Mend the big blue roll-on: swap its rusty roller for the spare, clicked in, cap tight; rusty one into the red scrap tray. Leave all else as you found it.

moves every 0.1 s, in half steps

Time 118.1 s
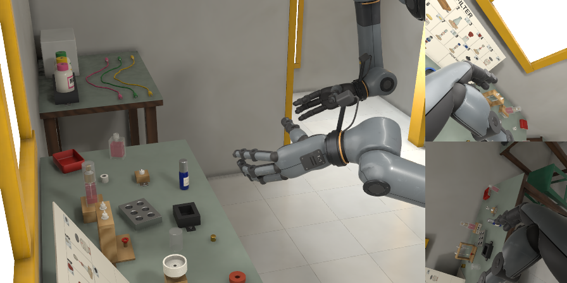C525 R562658644434506425433540562096t517487622i529606624m506607625r482607621e600565676 L518623510447510584575459552096t517513622i529394624m506393625r482393621e645639469

hold
L500498500502500499500
L503492501507500501500
L505482502519498501500e506500499
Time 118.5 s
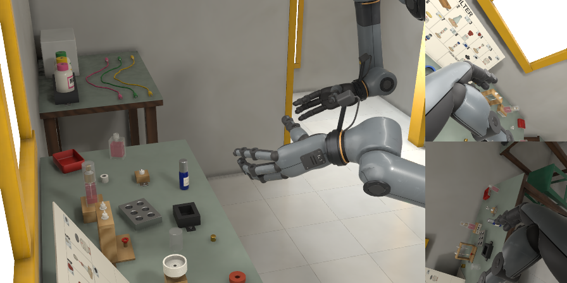C525 R562658644434506425433540562096t517487622i529606624m506607625r482607621e600565676 L518622510447507584575457550096t517513622i529394624m506393625r482393621e645639469

L508472502531496499500e509500495
L512460500542496498500e511500496
L516450496555494497500e515500499
L518442488568494495500e519500497
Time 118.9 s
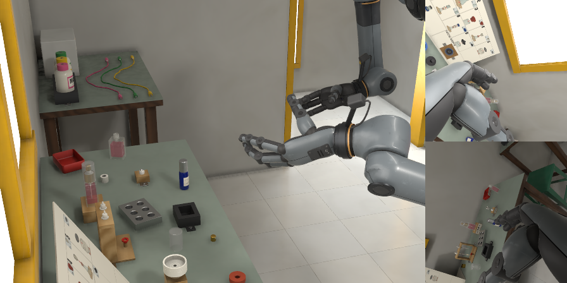C525 R562658644434506425433540562096t517487622i529606624m506607625r482607621e600565676 L521611510443478579572440535096t517513622i529394623m506393625r482393621e647639468

L522436481580496493500e520500496
L523434471590496490500e525500496
L525436462600496487500e526500497
L525440450609498482500e529498498
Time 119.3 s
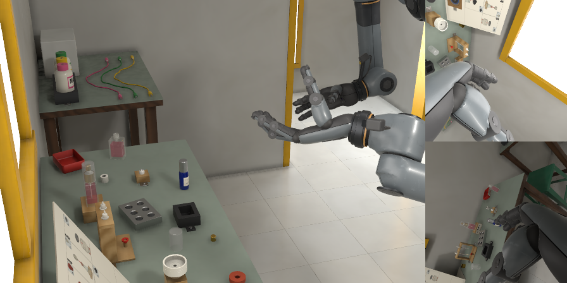C525 R562658644434506425433540562096t517487622i529606624m506607625r482607621e600565676 L526596501436438545564425487096t517513622i529394623m506393625r482393621e653639467

L526450438617502480500e531498499
L523464429626504477500e533498498
L521482425632506474500e534498500
L520500423637508471500
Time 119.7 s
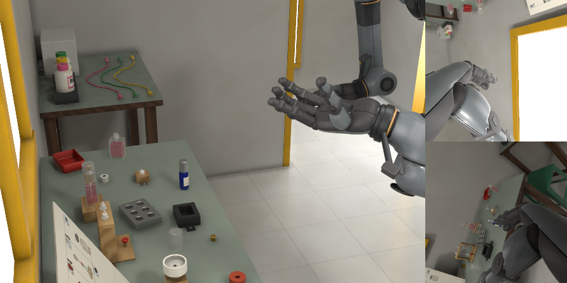C525 R562658644434506425433540562096t517487622i529606624m506607625r482607621e600565676 L530589483423438482551460424096t517513622i529394623m506393625r482393621e660638466

L517522427638510468500
L516538437642510468500
L515554448643508465500
L516568462640508465500
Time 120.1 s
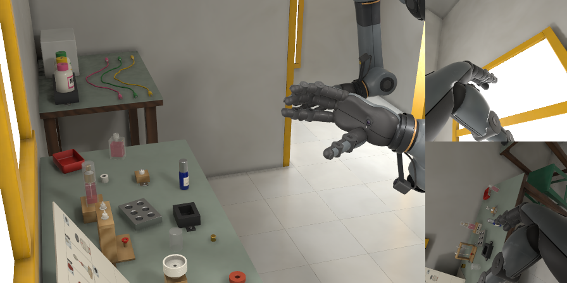C525 R562658644434506425433540562096t517487622i529606624m506607625r482607621e600565676 L533599470413493451545530416096t517513622i529394623m506393625r482393621e668636465

L518576479638506466500
L519580494636504465500e532494501
L523580508629500464500e529490495
L527576520622498461500
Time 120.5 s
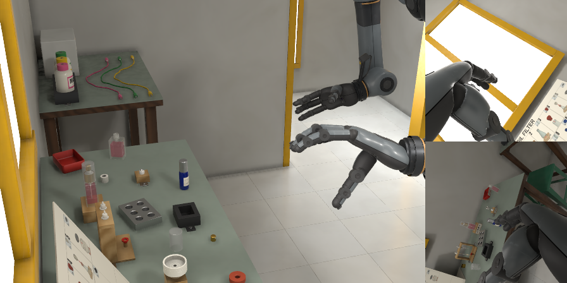C525 R562658644434506425433540562096t517487622i529606624m506607625r482607621e600565676 L538619469419556481559577475096t517513622i529394623m506393625r482393621e675635465

L530572529615496460500
L530564534603494462500e525490500
L532558537594494463500e525486496
L533550539583492464500e520488496
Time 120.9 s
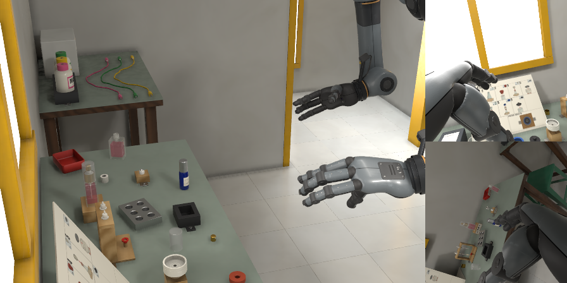C525 R562658644434506425433540562096t517487622i529606624m506607625r482607621e600565676 L546635479441572538580546539096t517513622i529394623m506393625r482393621e681632465

L530542538570492466500e517492498
L525534534559494470500e514492497
L522526529546494475500e511492496
L519518522532496480500
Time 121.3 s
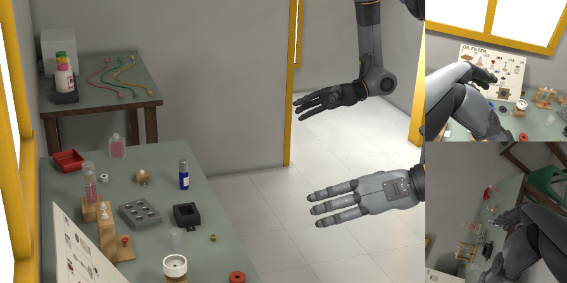C525 R562658644434506425433540562096t517487622i529606624m506607625r482607621e600565676 L552641487451563561583512554096t517513622i529394623m506393625r482393621e684631464

L513512516522498486500
L507506508512498493500
hold
hold
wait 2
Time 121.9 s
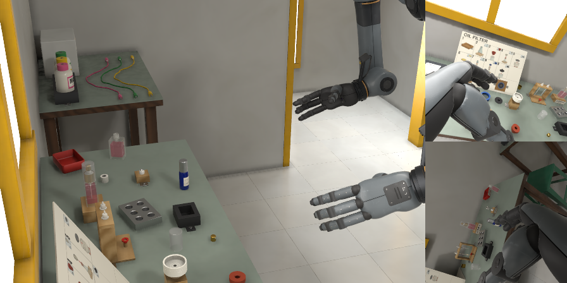C525 R562658644434506425433540562096t517487622i529606624m506607625r482607621e600565676 L554643489454559567583500556096t517513622i529394623m506393625r482393621e685630465

Lr501513502
Lr504545493
Lr505560469
Lr503546451
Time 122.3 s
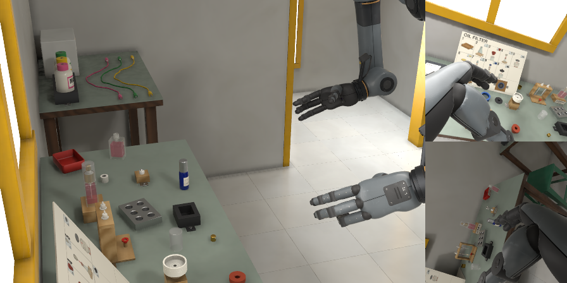C525 R562658644434506425433540562096t517487622i529606624m506607625r482607621e600565676 L554643489454559567583500556096t517513622i529394623m506393625r487450601e685630465

Lr501520456
hold
hold
Lr500500497
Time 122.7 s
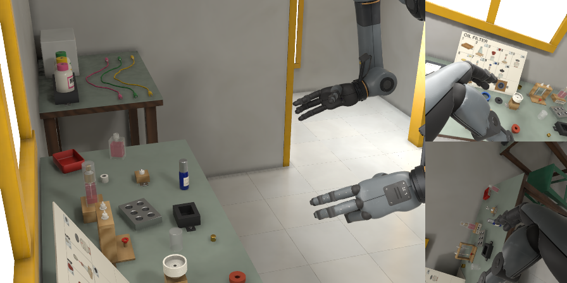C525 R562658644434506425433540562096t517487622i529606624m506607625r482607621e600565676 L553643489454559567583500556096t517513622i529394623m506393625r487460568e685630465

R499500498
R489502492493504499500
R474506482483512498500
R460510472471518497500
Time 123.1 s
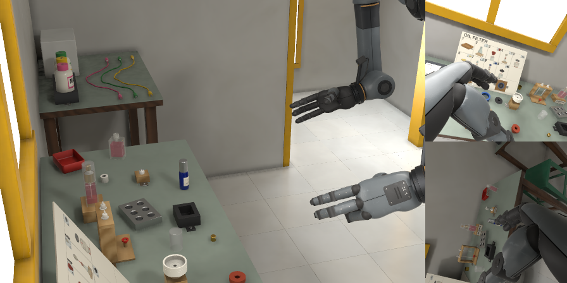C525 R559659642430500429437547562096t517487622i529606623m506607625r482607621e600566676 L554643489454559567583500556096t517513622i529394623m506393625r487460567e685630465

R448510462459522495500
R433510452448528492500
R424508444436534491500e506548503
R414504435424538489500e513558502
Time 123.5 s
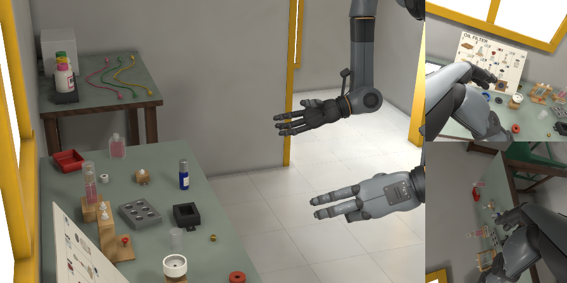C525 R543660631415477452453574547096t517487622i529606623m506607625r482607621e601575676 L553643489454559567583500556096t517513622i529394623m506393625r487460567e685630465

R410500426410542485500e508564498
R408494418399542482500e502568492
R410490415388542479500e501572486
R418488417386542475500e502570483
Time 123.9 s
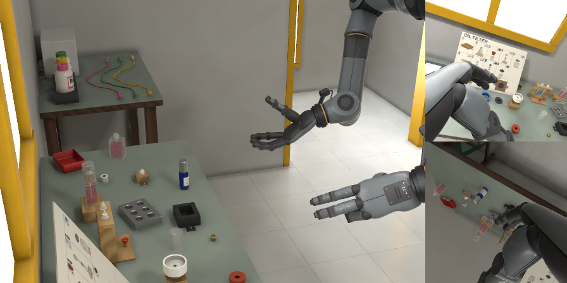C525 R524658617405470498470595497096t517487622i529606623m506607625r482607621e602591675 L554643489454559567583500556096t517513622i529394623m506393625r487460567e685630465

R433492423391538471500e503564480
R446496427396536468500e500558479
R464506433405532463500e497550479
R476514435414528458500e498542480
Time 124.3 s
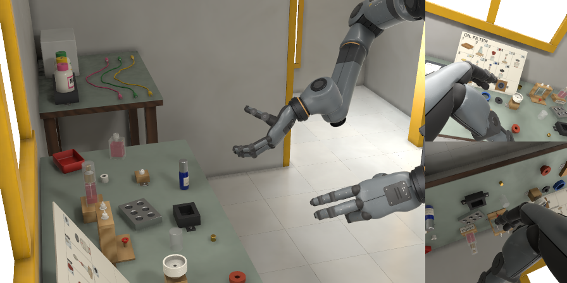C525 R512660600408515537482567428096t517487622i529606623m506607625r482607621e602604670 L554643489454559567583500556096t517513622i529394623m506393625r487460567e685630465

R491522437423522455500e498536480
R503526435429520454500e495530482
R512524430433516452500e493526483
R521520425435514451500e495526482
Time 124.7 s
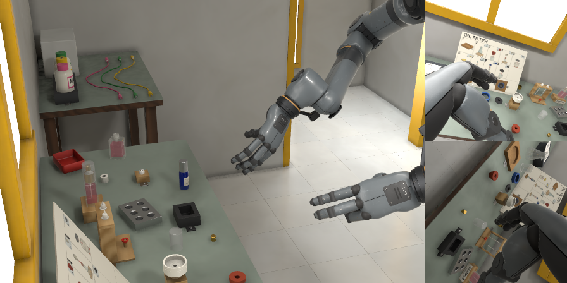C525 R513665587425558530487531406096t517487622i529606623m506607625r482607621e601612666 L553643489454559567583500556096t517513622i529394623m506393625r487460567e685630465

R527512419437512452500e495526482
R529500416437510452500e494522481
R531486415440510453500e492520481
R531476415441508455500e492520481
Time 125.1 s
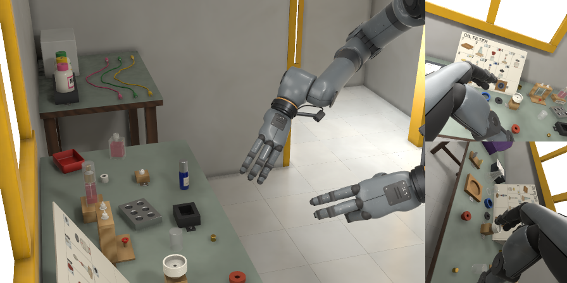C525 R521665565457590495481485403096t517487622i529606623m506607625r482607621e600617661 L553643489454559567583500556096t517513622i529394623m506393625r487460567e685630465

R532466417442506456500e495520482
R530456422446506459500e495518482
R528450430449504461500e493516483
R526448436453504464500
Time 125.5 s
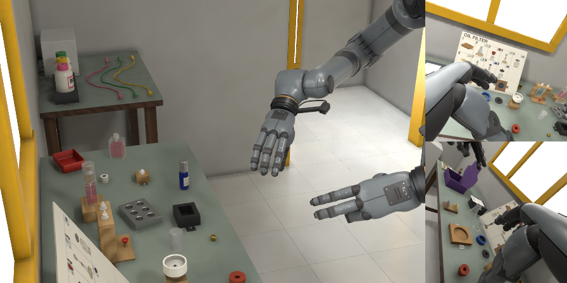C525 R528655547484590459469456416096t517487622i529606623m506607625r482607621e599622657 L554643489454559567583500556096t517513622i529394623m506393625r487460567e685630465

R522446445459502466500
R519446451462502468500
R516450459467502473500
R514456467471500477500
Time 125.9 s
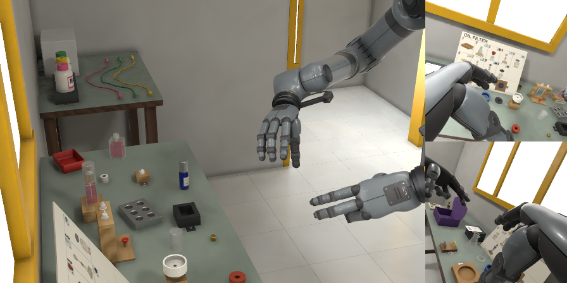C525 R532643536503577436456443430096t517487622i529606623m506607625r482607621e597624654 L553643489454559567583500556096t517513622i529394623m506393625r487460567e685630465

R512460475476500481500
R508468482482500487500
R505478488488500491500
R502488492493500495500
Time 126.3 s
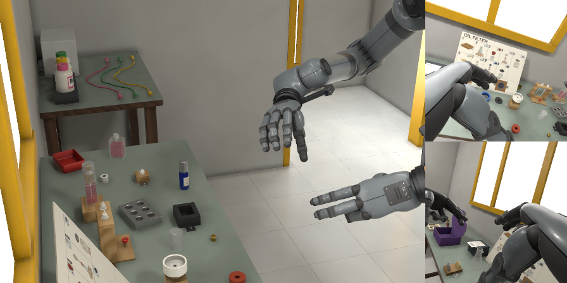C525 R534637533510568427451440437096t517487622i529606623m506607625r482607621e597626652 L554643489454559567583500556096t517513622i529394623m506393625r487460567e685630465

R503496496496500497500
hold
R500500500
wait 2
Rr500499500
Rr502482501
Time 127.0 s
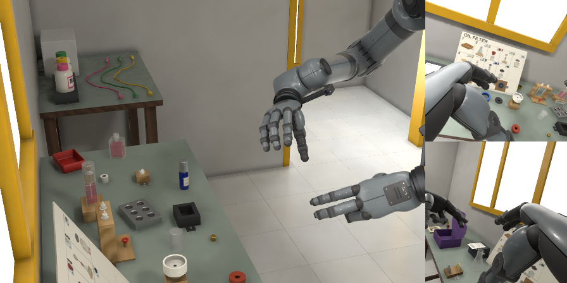C525 R534636532510567426450439438096t517487622i529606623m506607625r482607621e597626652 L553643489454559567583500556096t517513622i529394623m506393625r487460567e685630465

Rr504452490
Rr505439462
Rr503458451
hold
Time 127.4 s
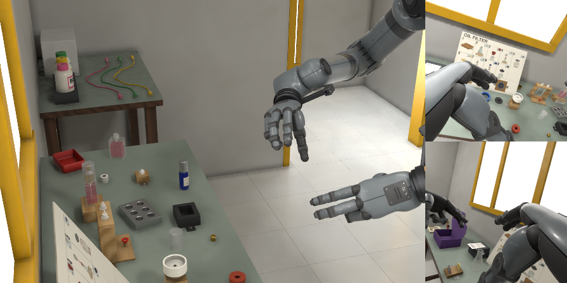C525 R534636532510567426450439438096t517487622i529606623m506607625r487542586e597626652 L553643489454559567583500556096t517513622i529394623m506393625r487460567e685630465

Rr500498482
Rr500500492
Rr500500495
B500500497
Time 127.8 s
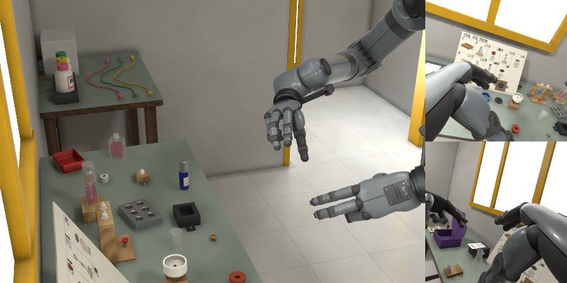C525 R534636532510567426450439438096t517487622i529606623m506607625r487541567e597626652 L553643489454559567583500556096t517513622i529394623m506393625r487460567e685630465

B500500490
B500500481
B500500473
R499500503 L499500503 B500500467
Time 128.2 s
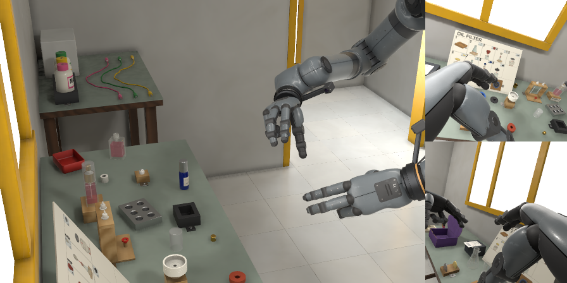C525 R533636538506567426447439440096t517487622i529606623m506607625r487541567e602626655 L550643494458559569585500552096t517513622i529394623m506393625r487460567e680630463

B500500460
R499500503 B500500454
B500500448
R501500502 L499498503 B500500443
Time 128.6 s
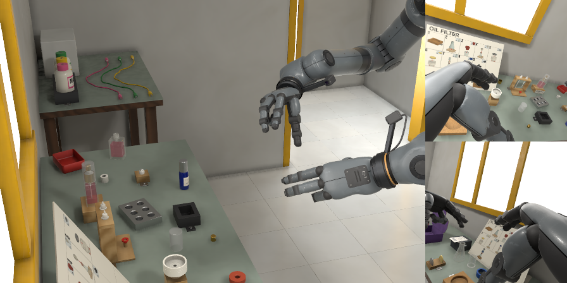C525 R531636555496567426440439448096t517487622i529606623m506607625r487541567e615626661 L542643509467559574592500540096t517513622i529394623m506393625r487460567e667631461

L499498503500502500500 B500500437
B500500431
B500500427
B500500424
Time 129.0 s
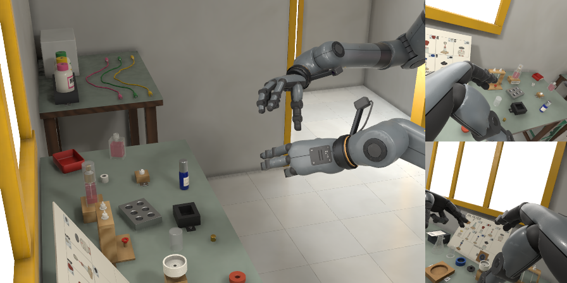C525 R533636577483567428432439460096t517487622i529606623m506607625r487541567e637626667 L535643529482559579597500522096t517513622i529394623m506393625r487460567e646630460

B500500422
B500500419
B500500417
R501500502 L501500502 B500500417
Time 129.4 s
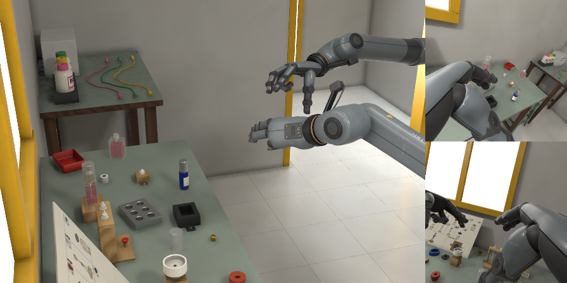C525 R542636609464567435423439480096t517487622i529606623m506607625r487541567e664626668 L531643563504559581600500495096t517513622i529394623m506393625r487460567e622630465

B500500417
B500500417
B500500418
B500500419
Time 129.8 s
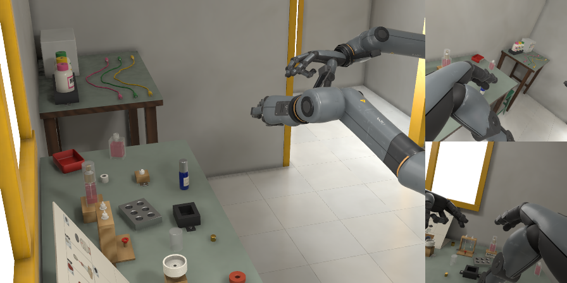C525 R558636635449567446421439499096t517487622i529606623m506607625r487541567e690626662 L536643593524559577596500471096t517513622i529394623m506393625r487460567e600630476

B500500423
B500500427
B500500430
R499498498 L499500498 B500500435
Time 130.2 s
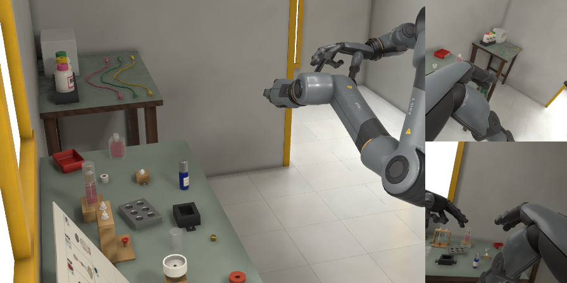C525 R578636655438567459422439517096t517487622i529606623m506607625r487541567e713626651 L547643619540559570586500450096t517513622i529394623m506393625r487460567e582630490

B500500440
B500500446
L499500498 B500500452
R499500498 B500500459
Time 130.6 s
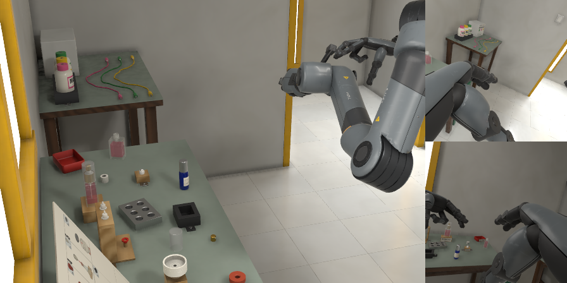C525 R595636667432567470427439530096t517487622i529606623m506607625r487541567e727626640 L559643636552559562577500436096t517513622i529394623m506393625r487460567e572630503

B500500466
L499500498 B500500473
B500500480
B500500487
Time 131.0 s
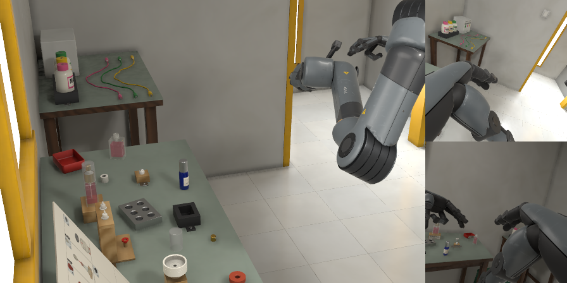C525 R604636671430567475429439536096t517487622i529606623m506607625r487541567e734626633 L565643644557559558571500430096t517513622i529394623m506393625r487460567e567630511

R497500499 L499500498
B503500499
B509500501
L498500501499498498500 B516500500
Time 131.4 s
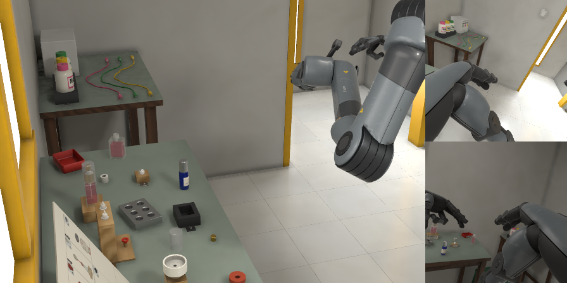C525 R605636673429567477430439537096t517487622i529606623m506607625r487541567e734626634 L566643646557559557570501429096t517513622i529394623m506393625r487460567e566630513

B522500500
B529500500
B536500500
B541500500
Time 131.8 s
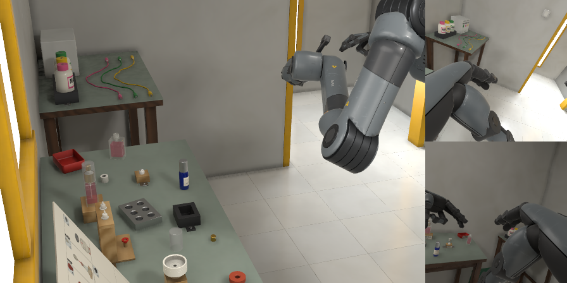C525 R599636684429567477430439537096t517487622i529606623m506607625r487541567e728626645 L560643657557559557571500429096t517513622i529394623m506393625r487460567e560630523

B546500500
B551500500
B557500500
B560500500
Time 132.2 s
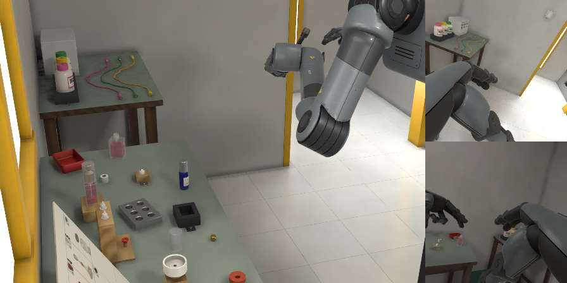C525 R588636703429567477430439537096t517487622i529606623m506607625r487541567e717626664 L549643676557559557571500429096t517513622i529394623m506393625r487460567e549630543

B563500500
B566500499
B568500499
B570500499
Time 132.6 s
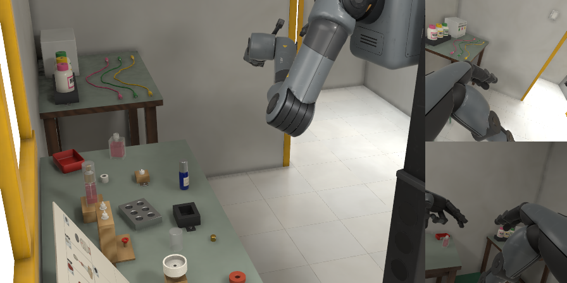C525 R573636728430567477430439537096t517487622i529606623m506607625r487541567e703626689 L534643701557559557571500429096t517513622i529394623m506393625r487460567e535630568

B571500500
B572500500
B571500500
B570500500
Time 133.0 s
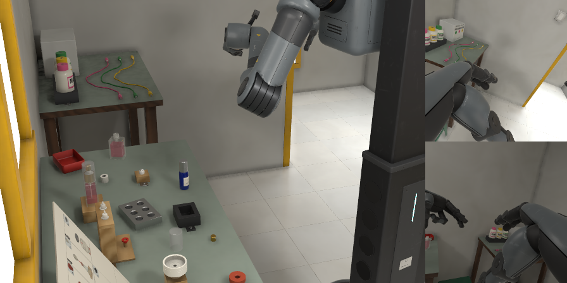C525 R557636756430567477430439537096t517487622i529606623m506607625r487541567e687626717 L518643729557559557571500429096t517513622i529394623m506393625r487460567e519630596

B568500500
B567500499
B564500499
B561500499
